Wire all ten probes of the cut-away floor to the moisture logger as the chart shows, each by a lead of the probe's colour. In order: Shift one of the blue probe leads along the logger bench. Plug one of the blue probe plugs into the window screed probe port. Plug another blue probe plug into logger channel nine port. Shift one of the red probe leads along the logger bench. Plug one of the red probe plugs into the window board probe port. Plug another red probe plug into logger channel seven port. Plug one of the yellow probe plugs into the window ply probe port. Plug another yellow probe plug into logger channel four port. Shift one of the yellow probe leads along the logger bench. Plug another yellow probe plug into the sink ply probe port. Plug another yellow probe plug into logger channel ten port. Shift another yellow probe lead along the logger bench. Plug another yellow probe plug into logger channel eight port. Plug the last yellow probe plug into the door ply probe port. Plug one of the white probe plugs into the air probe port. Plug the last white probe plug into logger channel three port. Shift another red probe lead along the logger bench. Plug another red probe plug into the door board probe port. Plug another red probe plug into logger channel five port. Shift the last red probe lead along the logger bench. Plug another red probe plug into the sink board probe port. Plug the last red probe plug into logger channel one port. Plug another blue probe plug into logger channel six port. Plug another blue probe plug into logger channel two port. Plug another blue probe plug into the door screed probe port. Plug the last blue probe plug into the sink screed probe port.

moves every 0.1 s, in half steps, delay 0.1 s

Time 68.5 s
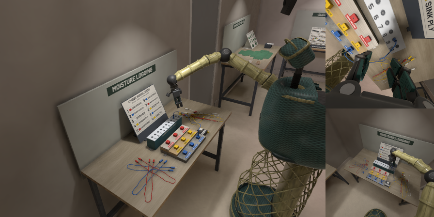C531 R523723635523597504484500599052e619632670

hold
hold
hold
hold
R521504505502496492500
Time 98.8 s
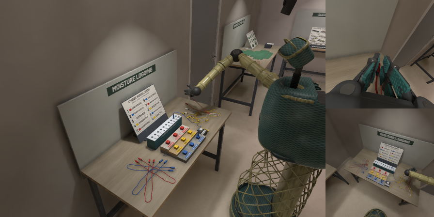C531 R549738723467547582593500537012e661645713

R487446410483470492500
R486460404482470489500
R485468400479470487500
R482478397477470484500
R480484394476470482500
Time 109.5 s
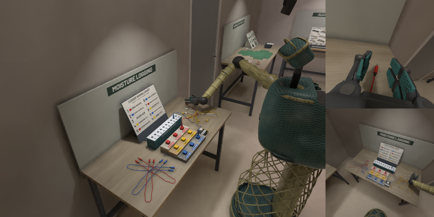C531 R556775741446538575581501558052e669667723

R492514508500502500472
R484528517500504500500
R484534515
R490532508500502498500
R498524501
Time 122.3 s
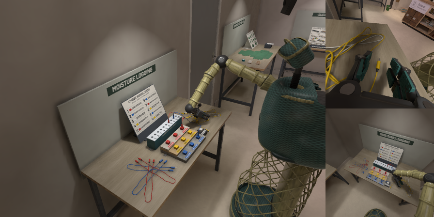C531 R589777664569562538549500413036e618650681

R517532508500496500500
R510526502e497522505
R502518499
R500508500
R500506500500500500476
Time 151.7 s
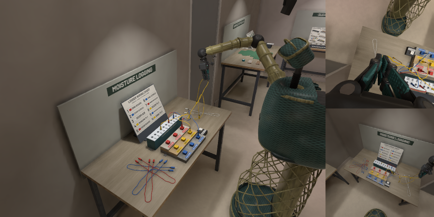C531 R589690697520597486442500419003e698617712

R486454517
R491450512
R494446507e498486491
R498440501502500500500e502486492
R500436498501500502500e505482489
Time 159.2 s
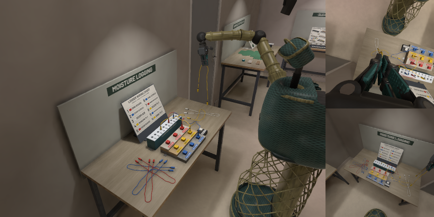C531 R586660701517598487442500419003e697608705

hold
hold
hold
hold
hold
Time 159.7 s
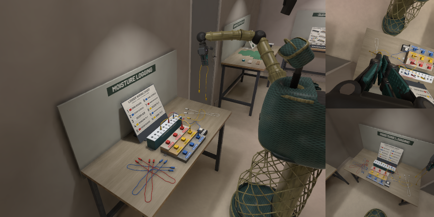C531 R586660701517598487442500419003e697608705

hold
hold
hold
hold
hold
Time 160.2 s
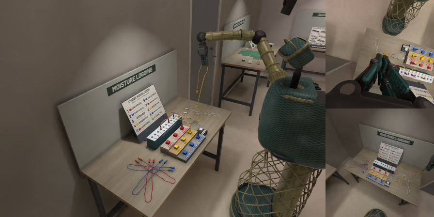C531 R586660701517598487442500419003e697608705

hold
hold
hold
hold
hold
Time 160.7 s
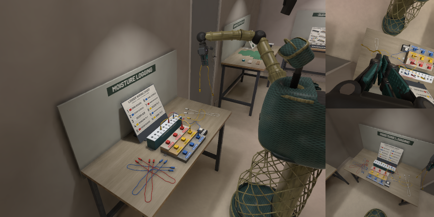C531 R586660701517598487442500419003e697608705

hold
hold
hold
hold
hold
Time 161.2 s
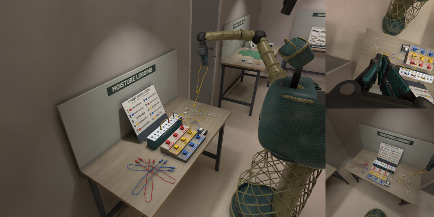C531 R586660701517598487442500419003e697608705

hold
hold
hold
hold
hold
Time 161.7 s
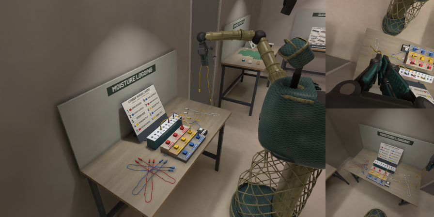C531 R586660701517598487442500419003e697608705

hold
hold
hold
hold
hold
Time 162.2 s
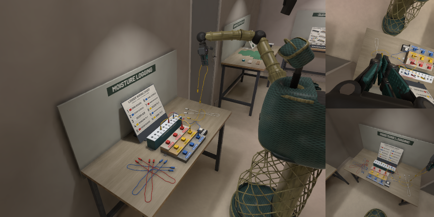C531 R586660701517598487442500419003e697608705

hold
hold
hold
hold
hold
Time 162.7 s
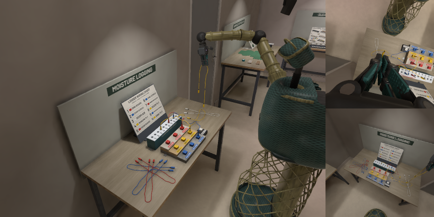C531 R586660701517598487442500419003e697608705

hold
hold
hold
hold
hold
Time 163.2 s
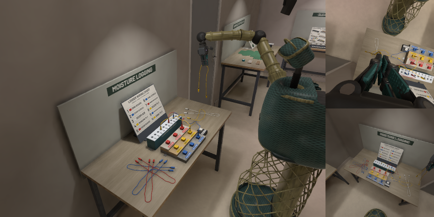C531 R586660701517598487442500419003e697608705

hold
hold
hold
hold
hold
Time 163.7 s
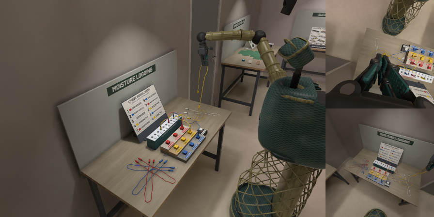C531 R586660701517598487442500419003e697608705

hold
hold
hold
hold
hold
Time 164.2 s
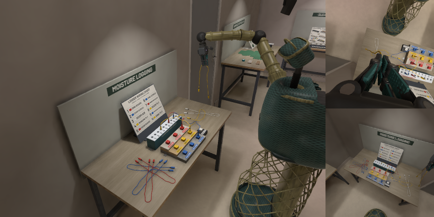C531 R586660701517598487442500419003e697608705

hold
hold
hold
hold
hold
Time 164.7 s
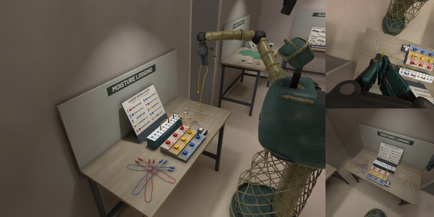C531 R586660701517598487442500419003e697608705

hold
hold
hold
hold
hold
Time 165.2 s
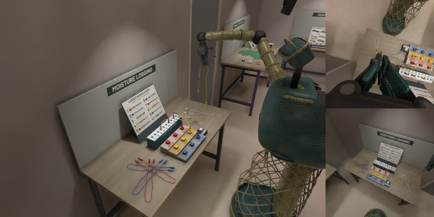C531 R586660701517598487442500419003e697608705

hold
hold
hold
hold
hold
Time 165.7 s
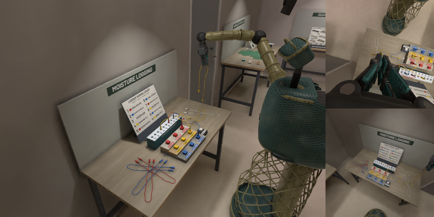C531 R586660701517598487442500419003e697608705

hold
hold
hold
hold
hold
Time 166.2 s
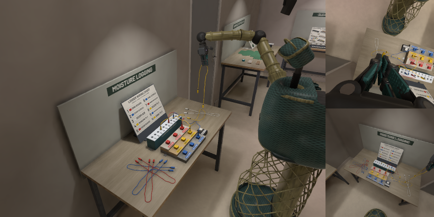C531 R586660701517598487442500419003e697608705

hold
hold
hold
hold
R492498506499492498500
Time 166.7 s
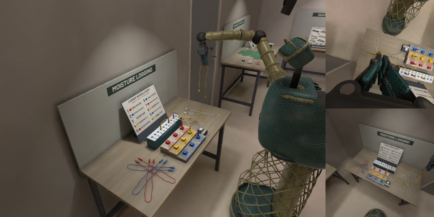C531 R586660701517598487442500419003e697608705

R484498517499484498500
R476500521499482496500
R476500521499482496500
R479498520499482496500
R479500520499480496500
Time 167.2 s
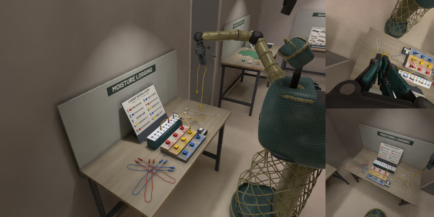C531 R582660706522597488454500411003e688609704

R471500528499474494500e450494478
R462500538500468492500e434480459
R456498539500464492500e428476450
R456498539500464492500e421478444
R458496539502464490500e420484441
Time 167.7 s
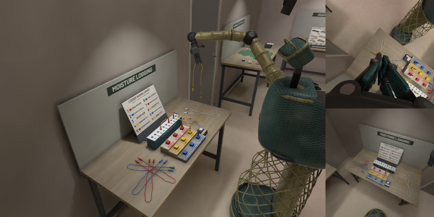C531 R572660716532595493481499402003e670606694

R457496541502462490500e422498450
R455498541502462492500e423506454
R453500540504464493500e426514459
R455498541504464491500e429526468
R455498541504462491500e434534476
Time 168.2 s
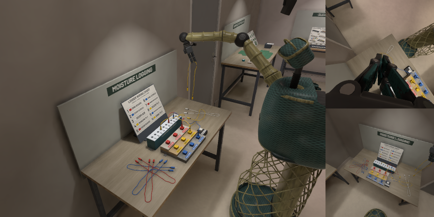C531 R560659728540591505515500401003e649609683

R455500541506462491500e437536479
R455500541506464491500
R456498539506464491500
R454498538508462492500
R454498538508462494500
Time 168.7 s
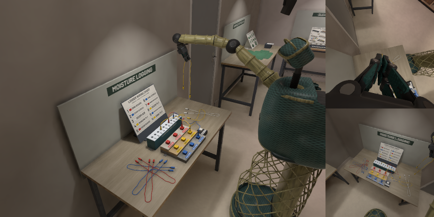C531 R548659739543587522547499412003e632621677

R454498538508462494500
R456498539510464494500
R456500537510464494500
R464500528508470494500
R472498522507478496500
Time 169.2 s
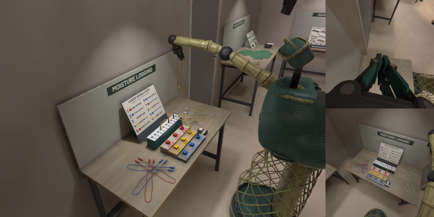C531 R536659750538583541574499433003e619633672

R477498519507482498500
R479498520505482497500
R477498519505480497500
R478500515505482497500
R490512506504490499500
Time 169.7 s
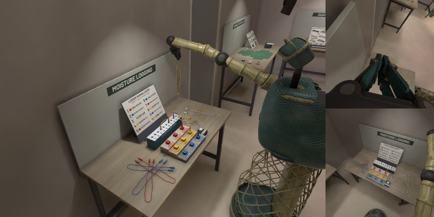C531 R530659755532580551585499447003e613642669

R505526497
R516530492
R519538488e550448531
R527556482495500503500
R539572476493500504500
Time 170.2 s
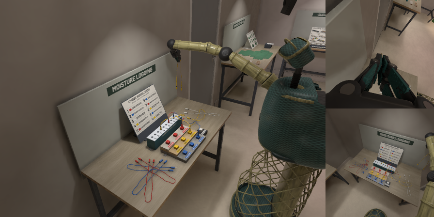C531 R532668754531579553586500450003e627626676

R552574473490500506500
R559576469486500507500
R561576468486500507500e575470549
R562576466486502505500e571480548
R564576466486502505500e566486543
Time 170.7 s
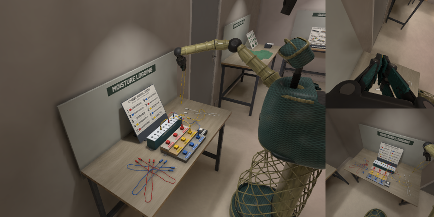C531 R547689746526585546587501450003e647615687

R564574466488500505500e562488540
R566574467491500504500e559492537
R566574467491502504500e553496536
R564576466491502504500e552502533
R562574466491500504500e548504530
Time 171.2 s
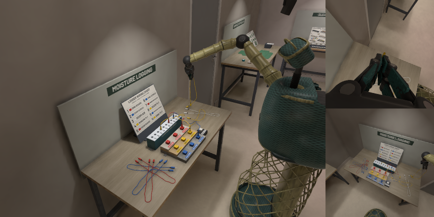C531 R565711736522590539586501450003e664613697

R564574466491500504500e546506530
R564574464491500502500e544508529
R564574464493500502500e540512528
R564574464493500502500e539512526
R564574466493500502500e535514525
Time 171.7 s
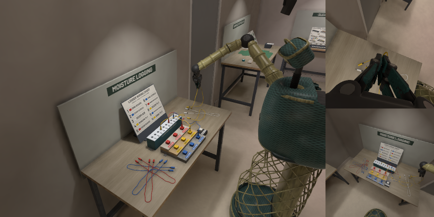C531 R583732727519593533587500450003e675615704

R564574464493500502500e533516525
R564574464493500504500e533520526
R564576464491500504500e531522526
R564576466491500504500e527524525
R563576468493502504500e527528525
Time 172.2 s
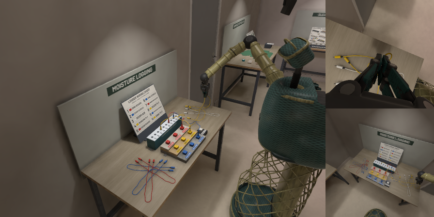C531 R600753717515595527587500450003e684620710

R564576466493502504500e525532525
R562576466491500504500e524534527
R557574469491498504500e521534526
R553570470493500504500e515534522
R545560476e506528516
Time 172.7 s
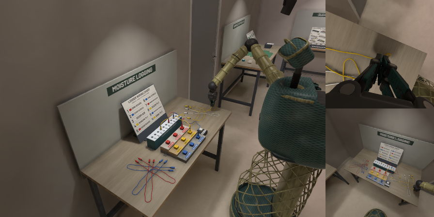C531 R617774708511597519587500450003e689629717

R533544481
R517524488
hold
R500498498
hold
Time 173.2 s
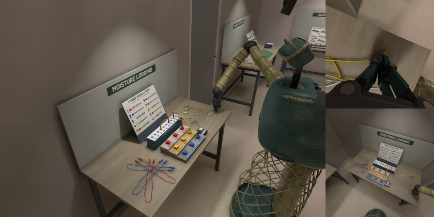C531 R623782704511598519586500449003e688632718

R500500500498500500515
hold
hold
hold
hold
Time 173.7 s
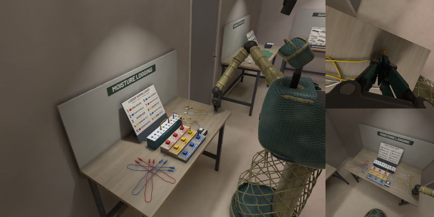C531 R623782704511598518586499449012e689632718

hold
R500496500
R498478500
R498458500502502500500
R499452498502516500500e522478493
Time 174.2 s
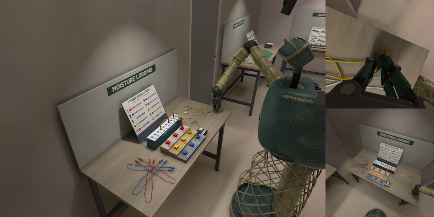C531 R623779705511598518586500449018e691629717

R499456496500534498500e515484496
R497468497500548498500e501488494
R496480499500554498533e493492494
R494486499501556496500e487494493
R493486496501556496500e483494492
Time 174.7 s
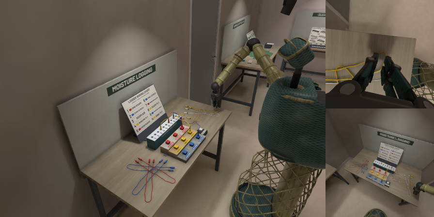C531 R622770704518597513561500420026e692626715

R491490496501556496500e483498496
R486494499500556498500e483498496
R484498500500556498500e480504497
R482498500501556496500e482506498
R482496500499554496500e482506498
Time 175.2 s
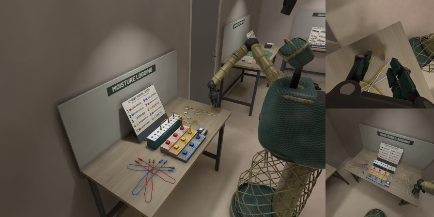C531 R619768704525597503511500401051e687626714

R482496500499554496500e486506499
R480496499499556496500e487508501
R477498501499556496500e489508502
R475498502499554498500
R475498500497554497500
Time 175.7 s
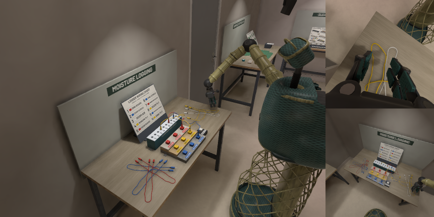C531 R613767704527596488458500409051e683628714

R475498502497556497500
R474498504497556495500e499512506
R474498506495556497500
R471498507495556497500
R471498507495556497500
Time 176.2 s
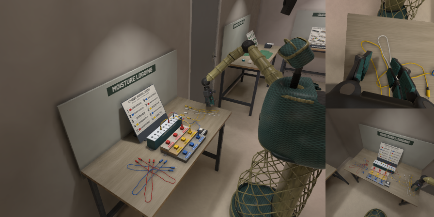C531 R606767706519594472418500443051e682630715

R469498507492554498500
R471496509492554498500e514514512
R472498512492556498500e518514512
R470498513492556500500e516510510
R469498511493554502500e517508508
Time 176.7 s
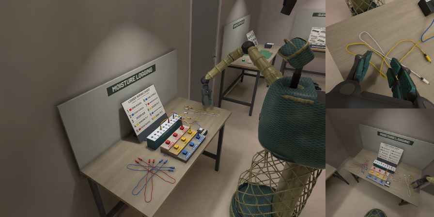C531 R597767709503591460400500493051e684633717

R468496513493554502500e520508509
R470496515491556502500
R471496518491556504500
R471498518490554506500
R469498517490554506500
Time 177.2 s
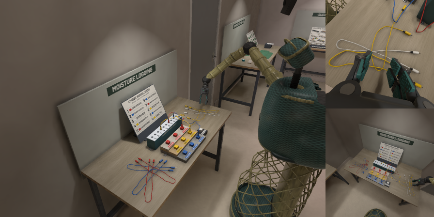C531 R589766714479588457410500544051e689635719

R471498518490556508500
R471498518491556510500
R471498520491554510500e526510510
R471498520493554511500e524510510
R471500520495554513500e522512510
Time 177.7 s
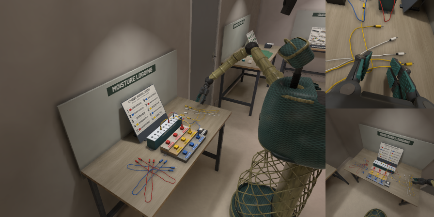C531 R580766719452582468445501583051e695636721

R471500520494554515500e520514509
R471500520496554517500
R469502519497552520500
R469502519499552520500
R469506519501552523500
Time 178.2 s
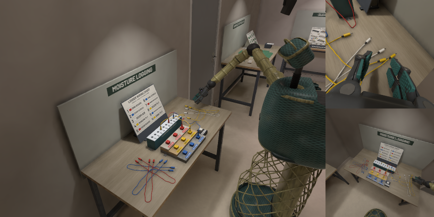C531 R572767726431572495493500600051e699642724

R467508519502552525500
R467512519506550526500
R465514518509548529500e487586519
R465516516511544530500e470584513
R466518512514538528500
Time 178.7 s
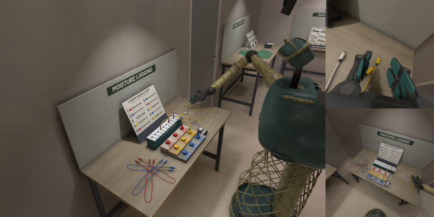C531 R563770732422554533539500592051e697663730

R475520508513528524500
R483518502510518517500
R490508500508510510500
hold
hold
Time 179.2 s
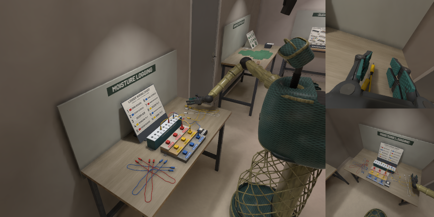C531 R558775734424538553557500582051e689673729

hold
R486516497500494500473
R474530498500488500500
R476536498500488500500
R486532499500492500500
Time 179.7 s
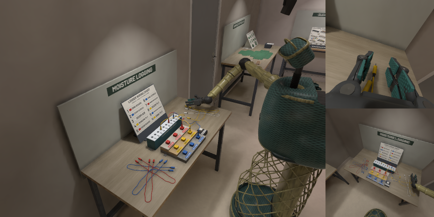C531 R554779734421538548552500585025e685676729

R495524497
R499514498
R500508498
hold
hold
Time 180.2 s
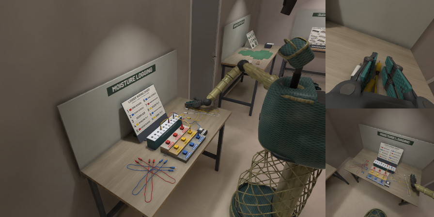C531 R553784734420538546550500586024e684679729

R500500498500500500490
R499500498500500500490
R499500498500500500479
R500500500
hold
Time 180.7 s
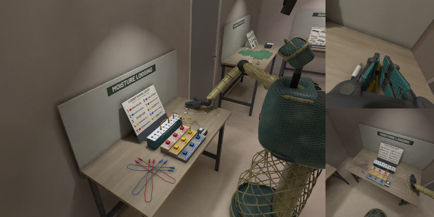C531 R553784733420538547550500586012e684679729

hold
hold
hold
R499478498
R499452494
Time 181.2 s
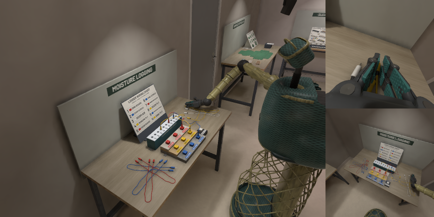C531 R553782734420538547550500586012e684678729

R499422485500498500500
R497404477500496500500
R497396470499494498500e531436499
R496398466499492496500e526428494
R493402459497492495500e521430491
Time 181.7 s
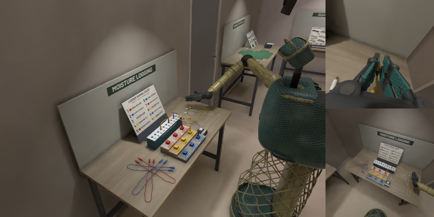C531 R552758727418539543546500589012e692663729

R491406453498492493500e513430487
R490414438496492491500e497422479
R488428421496494491500e482420473
R487444408495494488500e467424467
R485456402495492486500e456422461
